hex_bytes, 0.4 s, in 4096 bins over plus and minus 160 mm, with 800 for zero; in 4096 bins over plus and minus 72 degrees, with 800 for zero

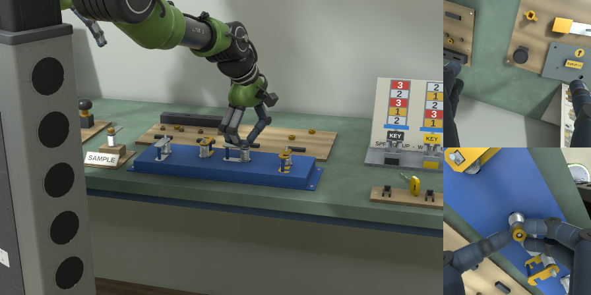R 43 497 1327, -5 100 -5, -73 -7 -68, 12, tips 0 -15 129, 12 14 130, -12 14 130. L -368 337 1613, 14 99 -2, -98 15 10, 126, tips 0 75 145, 12 -74 147, -12 -74 147. Base. Camera 552, -1 35 94, 100 1 0

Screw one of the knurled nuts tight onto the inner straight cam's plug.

800800800800800800FFF8008147F58007EC7F88007EE7F8800800800800800800000800800800800800800800800800800800800
